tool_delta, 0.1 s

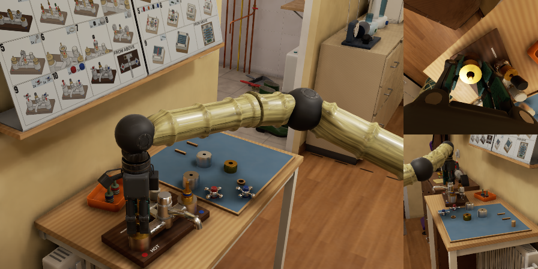R -130 682 860, 0 100 0, -6 0 100, 39. Base. Camera 781, 1 46 89, 100 -3 0

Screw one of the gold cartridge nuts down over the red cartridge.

R500500504500500500490 B500500500
